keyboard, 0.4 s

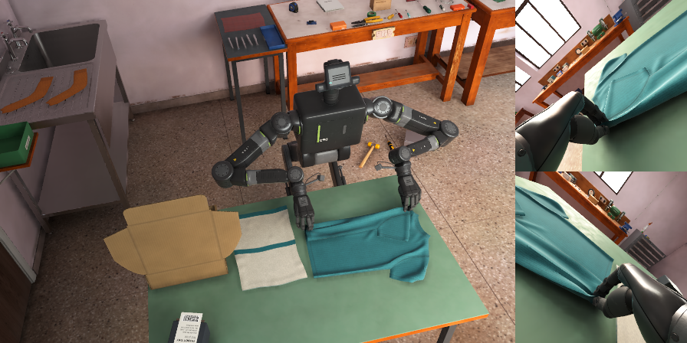R 94 1472 1217, 5 97 -24, 18 -24 -95, 0, tips 17 39 124, 22 52 126, 8 51 126, -12 47 122, -28 49 109. L 505 1471 1293, 4 97 -24, -18 24 95, 0, tips 15 -39 125, 22 -54 126, 5 -54 127, -12 -46 122, -27 -49 109. Base. Camera 1499, -6 68 73, 100 8 0

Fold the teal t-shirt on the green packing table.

R> w5 i2 j1 L> a1 w5 i2
